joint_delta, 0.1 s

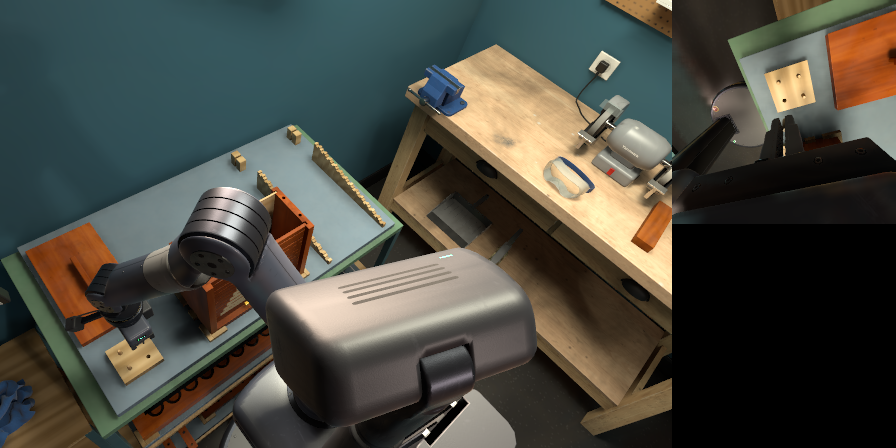R joints -36 39 97 0 43 -54, 397 245 168, 0 0 -100, 100 0 0, 7. Torso joints 580. Base. Camera -57 300 1146, 35 -50 -79, -66 -73 17

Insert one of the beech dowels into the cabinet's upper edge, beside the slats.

R504436484500582496493 B500500500
